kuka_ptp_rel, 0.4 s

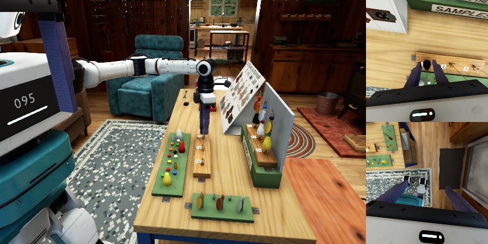R joints 154 32 -115 91 142 -104 53, 359 -169 1199, 0 0 -100, 0 -100 0, 128. L joints 73 75 -69 86 85 -94 36, 442 507 871, 0 0 -100, 44 -90 0, 37. Torso joints 306. Base. Camera 606 -350 1318, -26 86 -43, 96 29 0

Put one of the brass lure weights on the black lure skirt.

R: PTP_REL {A1 -0.04, A2 -0.03, A3 -0.01, A4 -0.06, A5 -0.01, A6 -0.01, A7 -0.03}
L: PTP_REL {A1 -2.06, A2 6.81, A3 0.61, A4 14.23, A5 2.61, A6 1.03, A7 2.45}
L: GRIP(22.2)
